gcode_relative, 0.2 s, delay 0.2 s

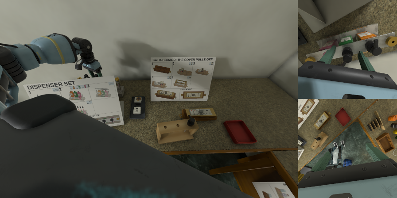R 438 -358 499, 0 0 -100, 0 -100 0, 110. L 488 579 154, -1 0 -100, 6 100 0, 70. Base. Head 25 50. Camera 141 33 585, 58 27 -77, 42 -91 0

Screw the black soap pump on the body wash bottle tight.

T2 G91 G1 X0.0 Y0.0 Z0.0 A0.0 B0.0 C0.9 S21.4
